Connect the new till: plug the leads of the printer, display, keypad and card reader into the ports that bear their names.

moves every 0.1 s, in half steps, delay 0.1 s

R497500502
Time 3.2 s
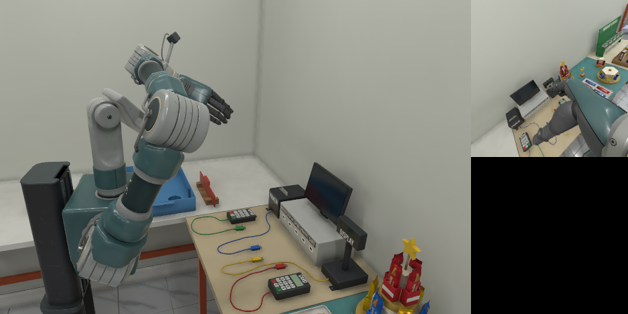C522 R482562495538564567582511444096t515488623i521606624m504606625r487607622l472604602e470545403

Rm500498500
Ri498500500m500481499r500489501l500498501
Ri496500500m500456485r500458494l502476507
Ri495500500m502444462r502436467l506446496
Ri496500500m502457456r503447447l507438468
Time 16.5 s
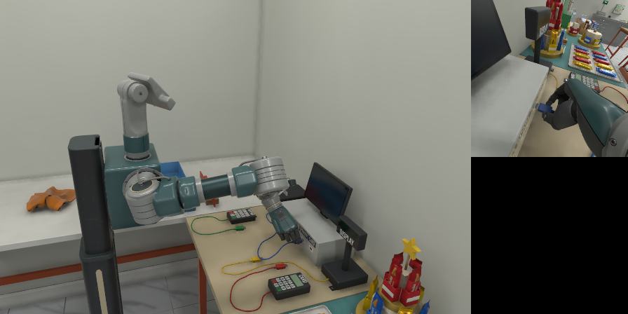C522 R558690522541591510527499404004t514534624i516560625m507545564r490543557l478542552e522605474

R511500512e501510502
R514498512e503518498
R515498514e503518498
R516500516
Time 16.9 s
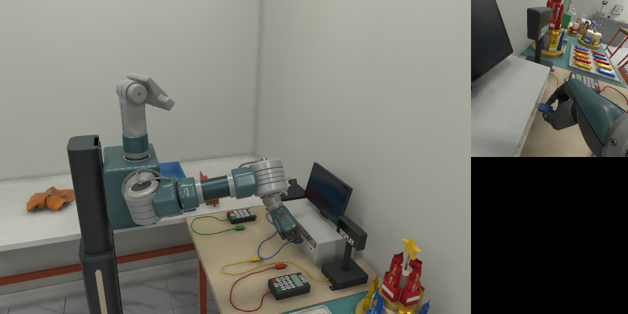C522 R559690523540591510526499404003t513535623i515561625m507545563r490543556l478542551e523607474

R515500514t507531485
hold
hold
hold
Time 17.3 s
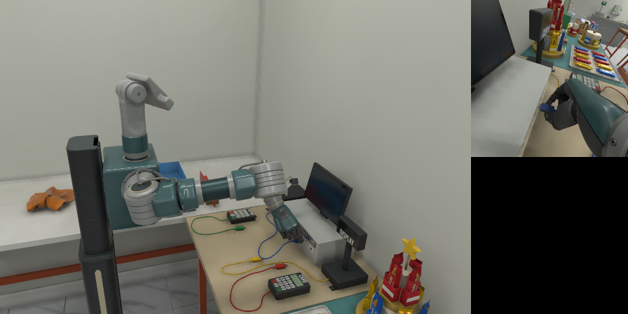C522 R560690523541591510526499403002t510537622i515563625m507545563r490543556l478542551e523608474

hold
Rt509532485i507462481
Rt510532484i508462480
R511502512
Rt510531484
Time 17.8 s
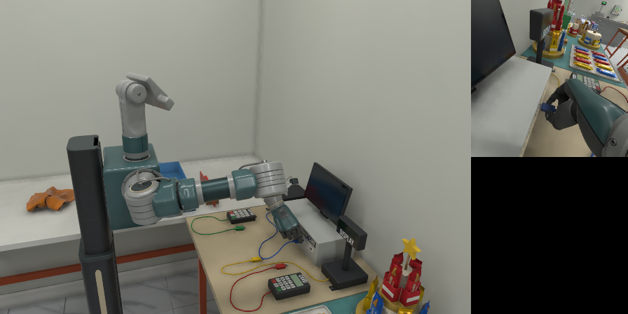C522 R560690523541591509526498403001t509538622i515564626m507545563r490543556l478542551e523608474

R512504514
R513504515
R511502516
R511502516
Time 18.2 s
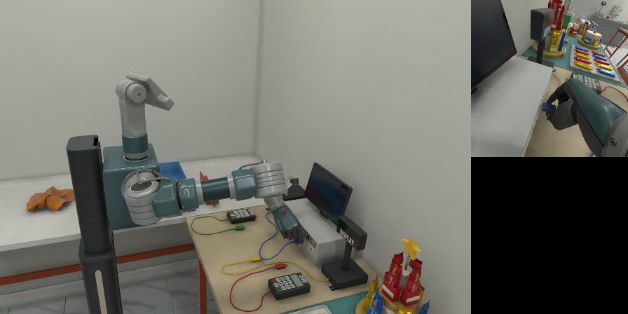C522 R560690524541591509526498403000t507540621i515565626m507545563r490543556l478542551e523608475

hold
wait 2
Rt513529485i509457478
hold
R510502515t513530485i509456477
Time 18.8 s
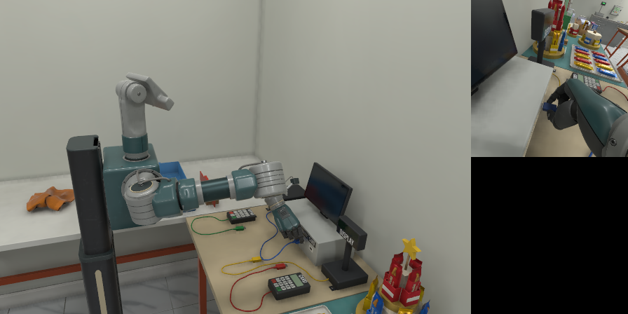C522 R561690524541591509525498403000t506541620i515566626m507545563r490543556l478542551e523608475

hold
R511504516
R513504518e503518501
R513504518t514526486e504522495
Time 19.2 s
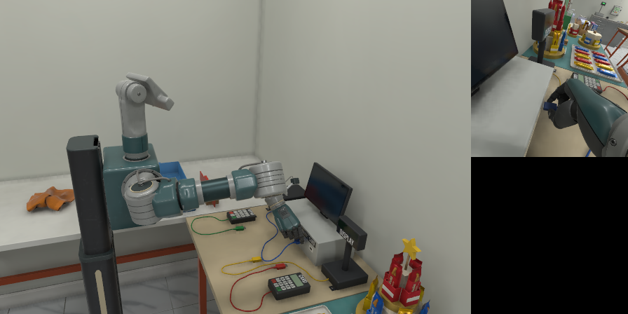C522 R561690524541591509526498403000t505545619i514569626m507545563r490543556l478542551e523610476

R513504518e503522498
hold
hold
hold
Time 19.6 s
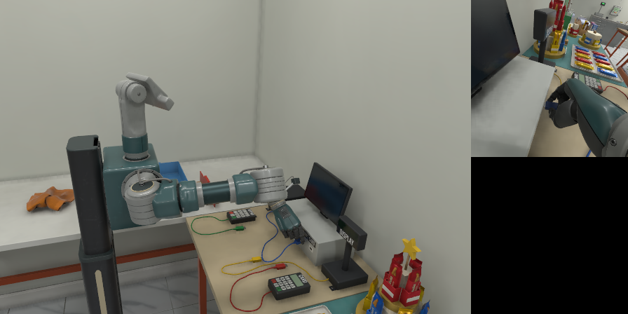C522 R562690525541591509525498403000t504546619i514570626m507545563r490543556l478542551e523612475

R498500497t513518492i508457482m500500499
R486498480t512512496i506463487
R474496479t511509497i505469490
R456492486t509510496i502477492
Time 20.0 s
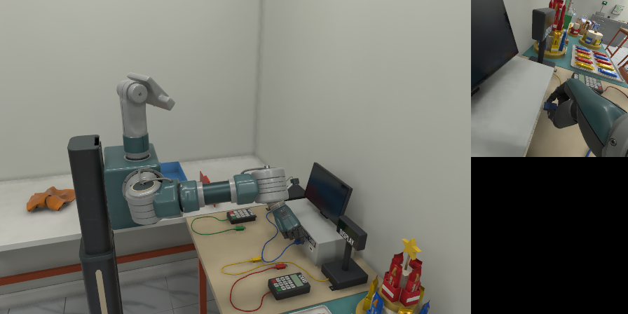C522 R560690523541591510526499404000t508540622i518565626m507545562r490543556l478542551e524611471

R430490490t506512496i499482494
R412492496t506507498i497489496
R403500504t506506499i500492498
R399506512500498500500t505508498i501491497
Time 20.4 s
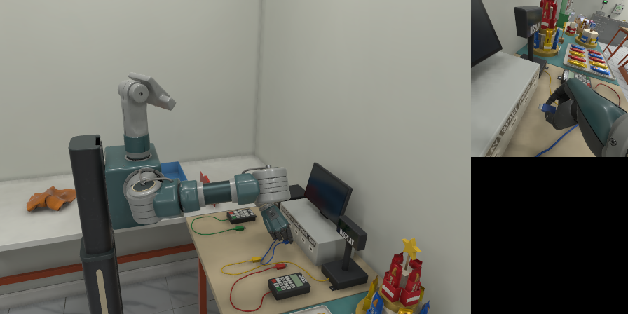C522 R545689521542590511527499404004t510535623i515563626m507545562r490543556l478542551e523610470

R403510514t504511497i502490497
R411512513500498500500t502510497i501491498
R426522513t502511497
R444532510501498502500t503505499i501493499m500500501
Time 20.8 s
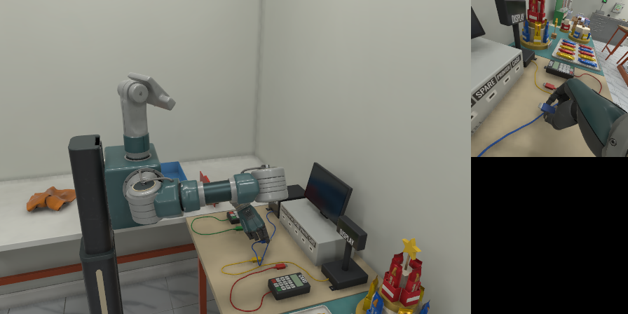C522 R525691524542590512529499404005t511535623i516563626m507545562r490543556l478542551e523614478

R466538507i501493498m500500502r500500501l501499501
R482538503m500500503r500499502l501499502
R491528501t503504499m500500503
R496518501
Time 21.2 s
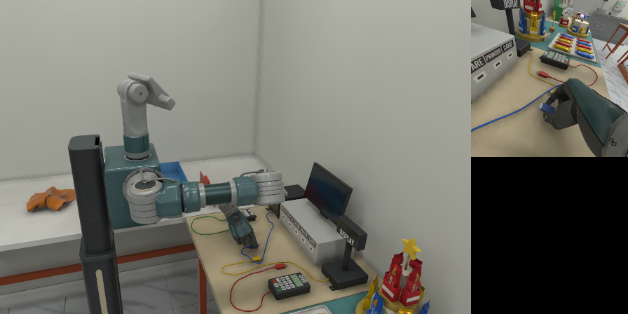C522 R519699525541590512529500404005t511534624i516563626m507545564r490542558l478541552e523620481

R498508501
R498504501
hold
hold
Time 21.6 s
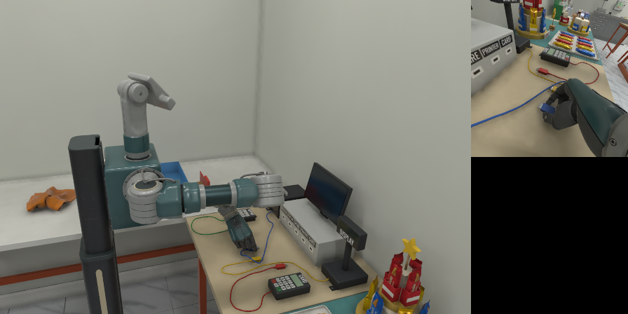C522 R519701525541590513529500404006t512533624i516563626m507545566r490542558l478541553e523620482

R498500501t500503499i500497499
Rt499500500i500499500
Rt500499500i500501500
Rt500498500i500501500
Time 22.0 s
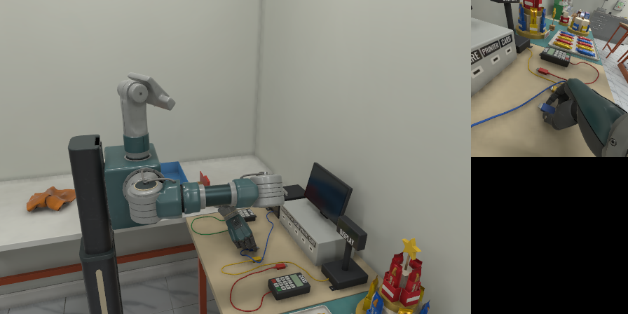C522 R519701525541590513529500404006t512533624i516564626m507545566r490542558l478541553e523620482

Rt500497500i500502500
Rt500496500i500503500
Rt501492500i499506499m500500502r500500502l500500502
Rt502491500i499504499
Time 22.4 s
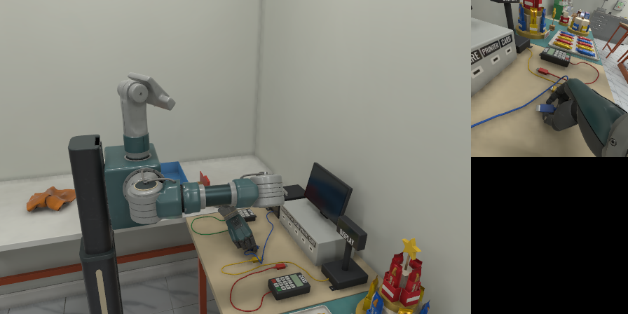C522 R519701525541590513529500404010t512530624i516567626m507545566r490542558l478541553e523620482

Rt503492501i499502500m500498505l501497503
Rt502497501r500500502l501498503
Rt501501501i500499500m500500505l500499504
Rr500500502
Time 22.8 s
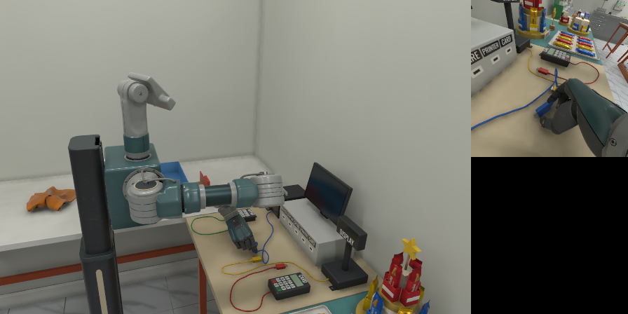C522 R519701525541590513529500404019t515522624i515570626m507543571r490542561l479539557e523620482

Rt500503500m500500502r500500502l500500502
Rm499500502r500500502l501500501
Rr500500502
R494492499t500502499
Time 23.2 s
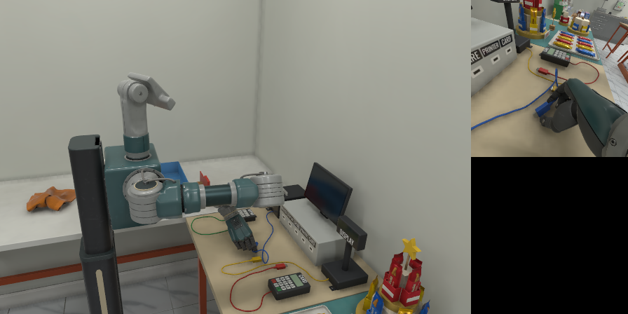C522 R519701525541590513529500404017t515524625i515569625m506543574r490542564l479539559e523620482

R487476499r500499501
R481460496t500500499r500499501
R477450494t500499500e497460502
R477454494r500499501e495454506
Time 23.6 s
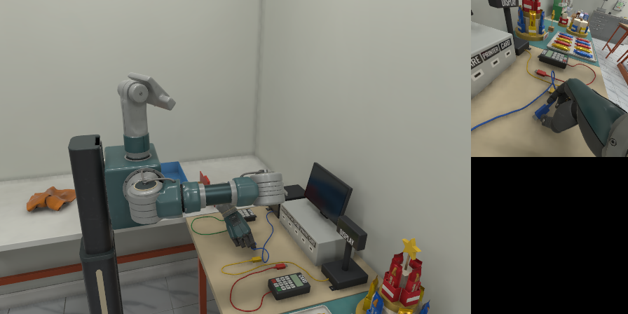C522 R516695524541590513529500404016t515526624i515569625m506543574r490541565l479539559e522615481

R482468498e494458509
R490482500e496472505
R496492501
R497498499
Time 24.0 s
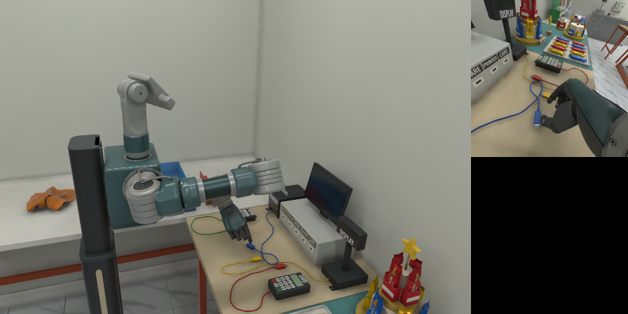C522 R513689523541590513529500404017t515525624i515569625m506543574r490540566l479539559e522609482

R497498499
hold
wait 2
Rt500499501i500502501m500500501
Rt500491502i501511502m500501512
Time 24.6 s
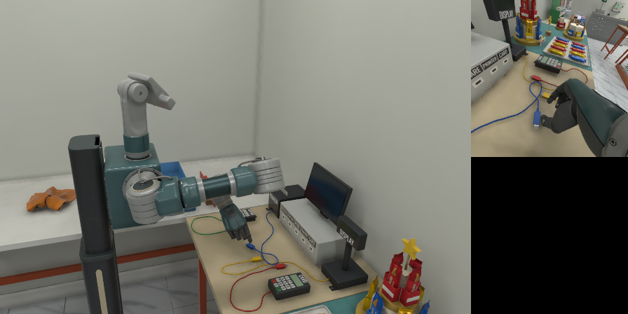C522 R513689523541590513529500404017t515525624i515570626m506543574r490540566l479539559e522609482

Rt500478502i502523502m499509532
Rt500469499i505528499m498538547
Rt500471497i504524497m500559538
Ri507514497m501549519
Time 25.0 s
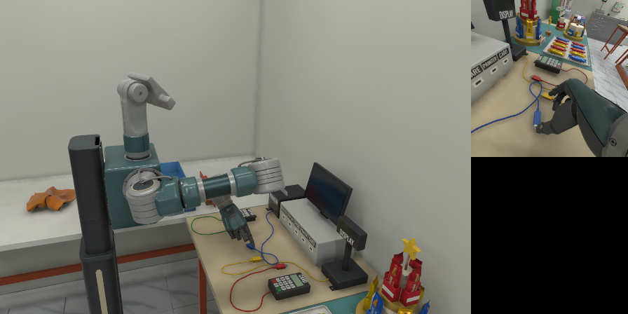C522 R513689523541590513529500404075t515496625i519597627m504575622r490540566l479539559e522609482

Rm502531503
Ri503504499m501512500
hold
R498498501499496498500t500505501i500495500m500491500
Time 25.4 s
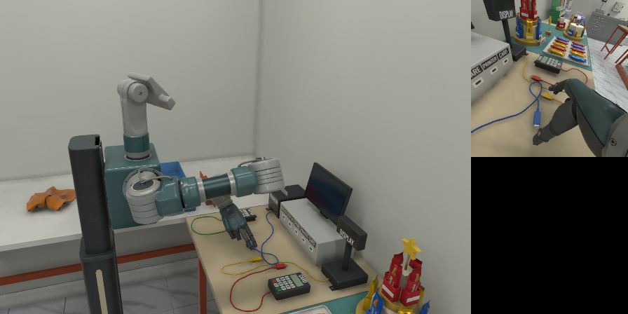C522 R513689523541590513529500404096t515488623i524605625m506606626r490540566l479539559e522609482

R498498501499490498500t500511502i500488501m500489500
R501498502497482499500t500513501i500488500m500489499
R503498501496472501500t500513500i500489500m500490500
R502498499494466502500t500510500i500489500m500488500
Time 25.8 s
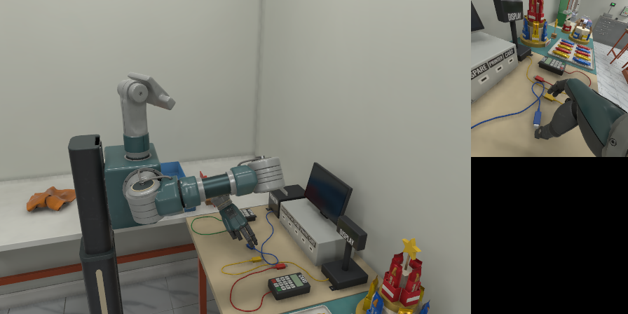C522 R514689523539591516542498409076t515501625i523591625m506593625r490540566l479539559e521607482

R502498499492464503500t500511500i500488500m500488500
R503498501494462502500t500513500i500488500m500488500
R503498501494462502500t500511500i500488500m500488500
R503498501494462502500t500510500i500489500m500488500
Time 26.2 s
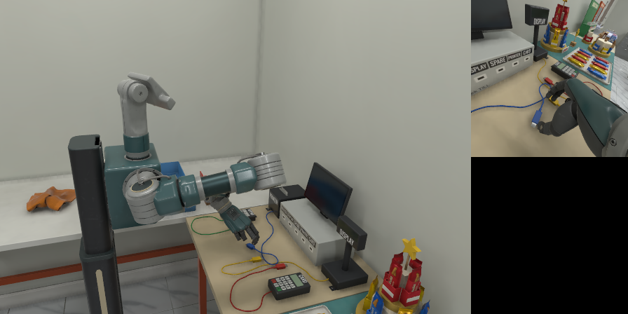C522 R515688523532592522565495425047t515515625i523577625m506578625r490540566l479539559e521603478

R504498499494462502500t500509500i500495500m500495500
R504498499494464502500t500504500i500496500m500495500
R504496502494464502500t500502499i500497499m500497499
R504496502493462500500t500501500i500498500m500498500
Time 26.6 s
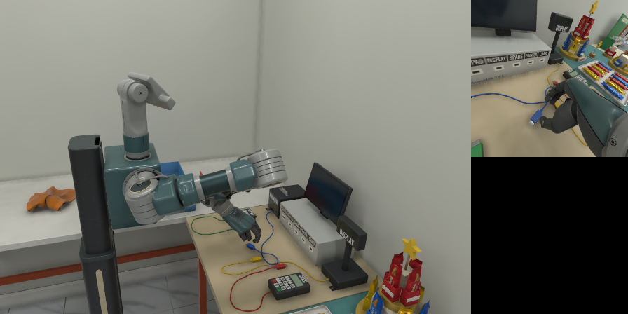C522 R516688523524594525584493446033t515522624i523569625m506570625r490540566l479539559e521598473

R504498499493462500500t500502500
R503498501494464502500t500506499i500498500m500498500r500500499l500500499
R503498501494464502500t500501500i500499500m501500500r500500501l500500501
R503498501492462503500t500501500i500501500e495486455
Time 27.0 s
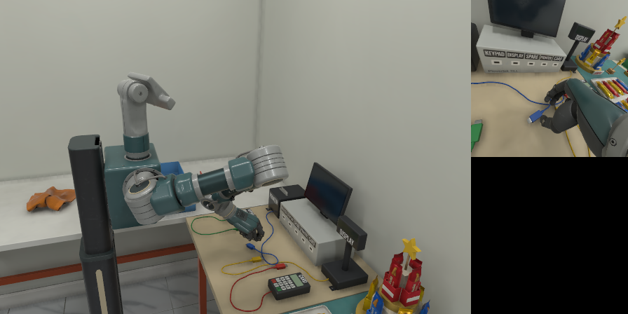C522 R517688523516595526596492472027t515526624i523567625m506568625r490540565l479539559e520593466

R504498502492462503500m500501500r500500501l500500501e500506437
R506498501494464502500i500501500e502524423
R504498499494464502500e500532420
R503498501494462502500e497534419
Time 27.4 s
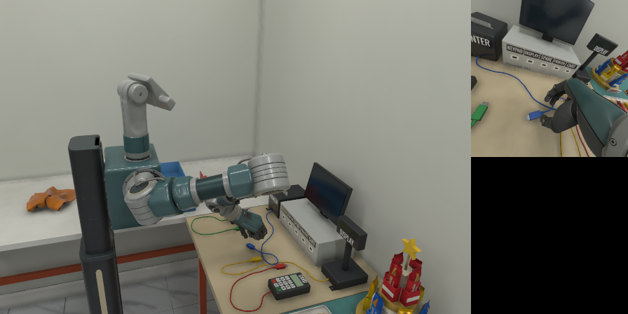C522 R518688523506597524600493500029t515525624i524569625m506569625r490540567l479539560e520597451

R502496503494462502500e494534424
R504498502494462502500e489536428
R504498502494462502500e486530434
R504498502494464502500e485530437
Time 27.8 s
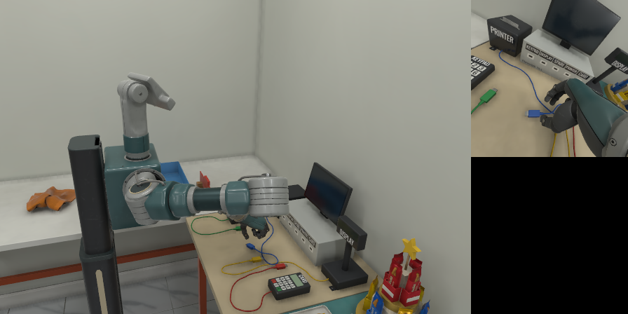C522 R518687523498598520596496529029t515525624i524569625m506569625r490540567l479539560e518603436

R504498502494464502500e485528447
R503498501496466501500e484528453
R503498501496470501500
R504500502496478501500
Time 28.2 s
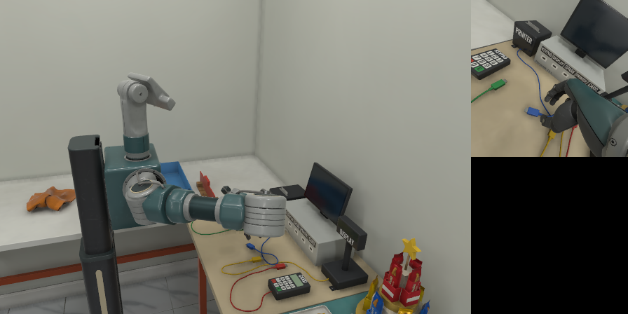C522 R519687523493599515585499552029t515525624i524569625m506569625r490540567l479539560e515608427

R502498503497486499500
R501498502500492500500
R500498500
hold
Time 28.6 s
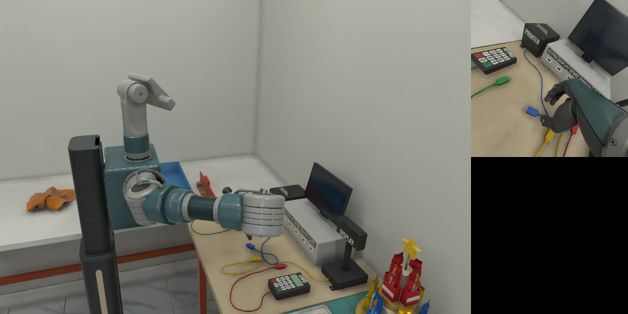C522 R520687523492599513581499558029t515525624i524569625m506569625r490540567l479539560e514607426

hold
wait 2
R495510506495500496500
R492520510489500495500
R491530511486500490500
